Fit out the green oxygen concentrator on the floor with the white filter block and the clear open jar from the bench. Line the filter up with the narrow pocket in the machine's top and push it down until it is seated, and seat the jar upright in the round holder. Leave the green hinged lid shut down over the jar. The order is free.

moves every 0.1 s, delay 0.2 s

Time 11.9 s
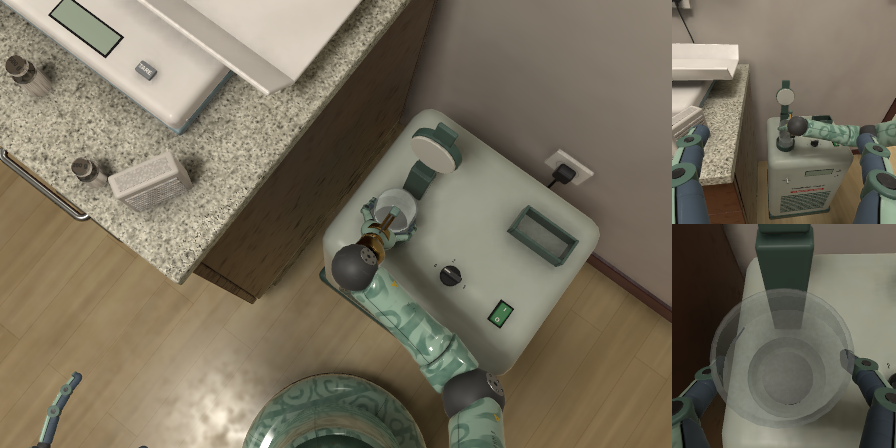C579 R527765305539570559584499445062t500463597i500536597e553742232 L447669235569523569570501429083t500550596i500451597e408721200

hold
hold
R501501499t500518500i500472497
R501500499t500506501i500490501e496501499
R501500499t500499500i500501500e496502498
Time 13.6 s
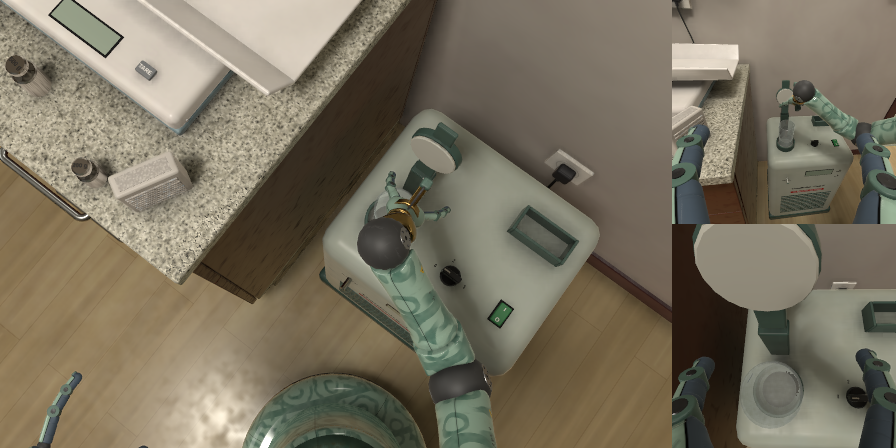C579 R535737308537575555583500445083t500452596i500548597e548739237 L447669235569523569570501429083t500550596i500451597e408721200

R518467506496500503500
R519468507496500502500
R519470510497500502500e494480517
R521474514497500502500e493480516
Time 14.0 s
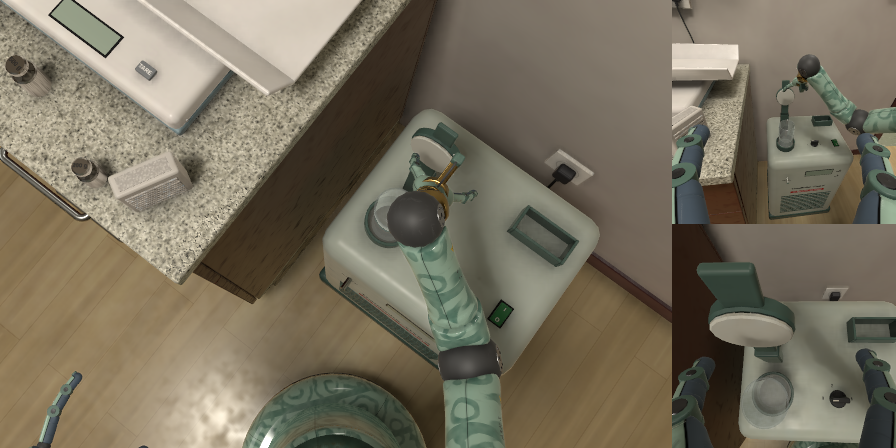C579 R544721311534580550583499445083t500452596i500548597e551729247 L447669235569523569570501429083t500550596i500451597e408721200

R522481518497500502500
R523492522498500502500
R522503524498500502500
R517513519
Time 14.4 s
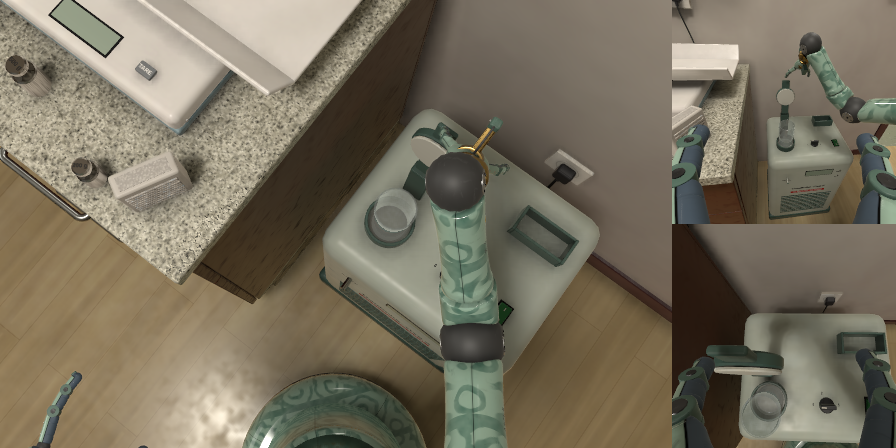C579 R552713318531583547583500445083t500452596i500548597e549722252 L447669235569523569570501429083t500550596i500451597e408721200

R510520511
R500521498
R491517486
R484508477
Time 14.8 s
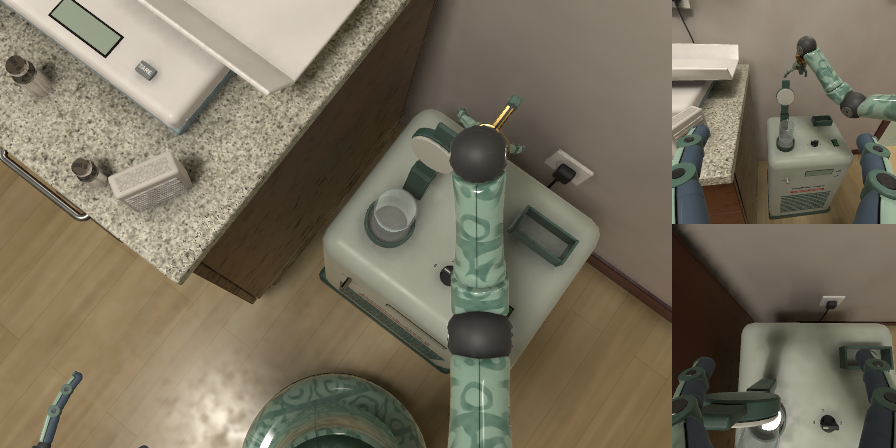C579 R557721325530584545583500445083t500452596i500548597e551721253 L447669235569523569570501429083t500550596i500451597e408721200

R480500472501500499500
R478500470502500498500
R477503470502500498500
R478507471503500498500
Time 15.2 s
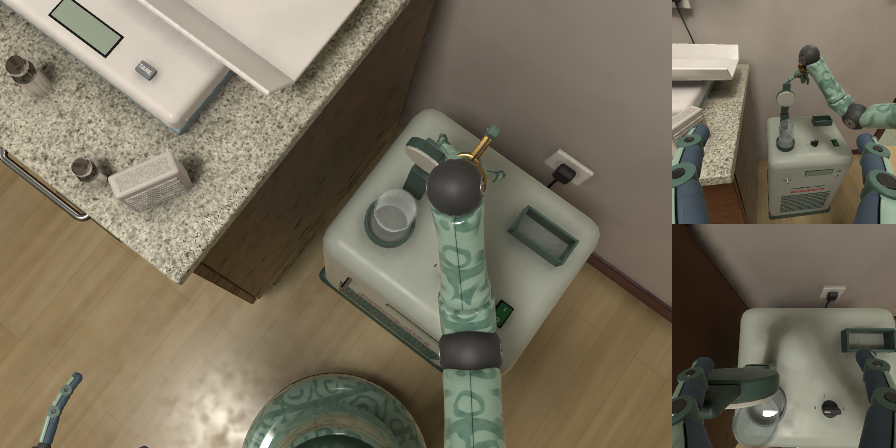C579 R550723315531583547583500445083t500452596i500548597e549727249 L447669235569523569570501429083t500550596i500451597e408721200

R479510471503500498500e477522480
R480514472502500498500e472523476
R481518474502500498500e476521473
R483522476503500498500e478520469
